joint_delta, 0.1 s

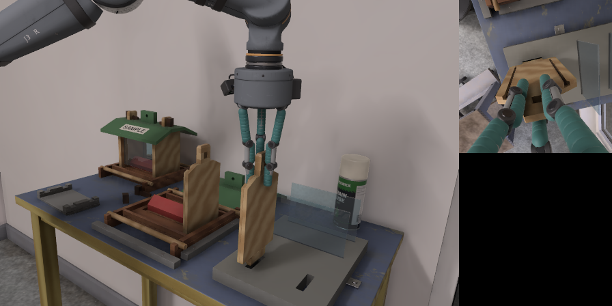R joints 23 -4 48 56 -24 88 -9, 668 -203 179, 5 2 -100, 58 81 4, 21. Torso joints 846. Base. Camera 295 -697 385, 51 82 -26, 86 -51 5

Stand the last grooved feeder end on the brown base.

R501492468501480540453490 B500500500
